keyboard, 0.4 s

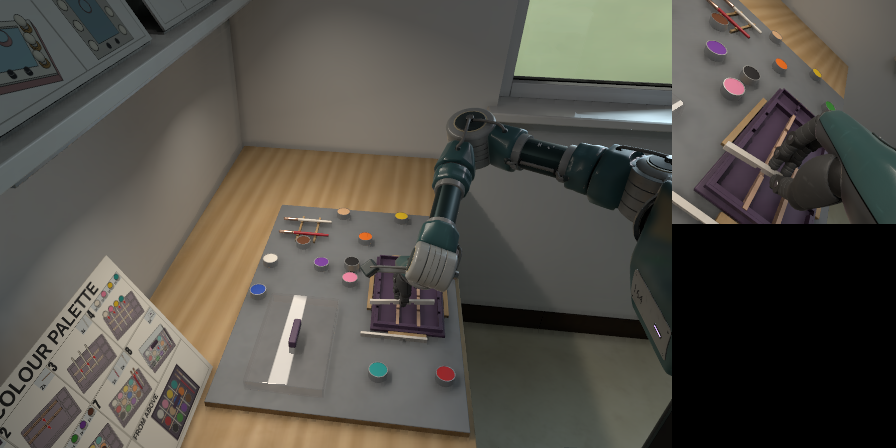R 146 726 773, -2 100 8, -1 -8 100, 1, tips 14 38 124, 24 54 125, 6 54 125, -10 43 56, -22 42 51. Base. Camera 798, 1 57 82, 100 -1 0

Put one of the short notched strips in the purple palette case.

> d12 f16 w4 e4 x1
